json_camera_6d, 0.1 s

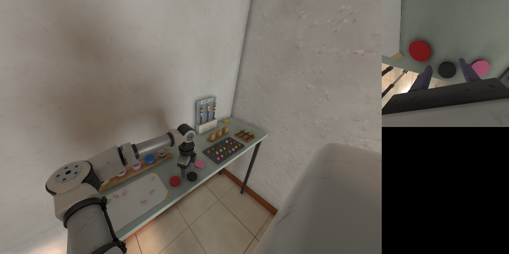R -21 218 643, -1 86 51, 33 -48 81, 66. Base. Camera 552, 0 -86 -51
{"arm": {"position": [-0.021, 0.218, 0.643], "rotation": [-0.945, -0.172, 0.278, 0.327, -0.481, 0.813], "gripper": 0.066}, "base": [0.000, 0.000, 0.000]}

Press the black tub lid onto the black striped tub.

{"arm": {"position": [0.004, 0.226, 0.636], "rotation": [-0.945, -0.168, 0.281, 0.328, -0.479, 0.814], "gripper": 0.066}, "base": [0.000, 0.000, 0.000]}
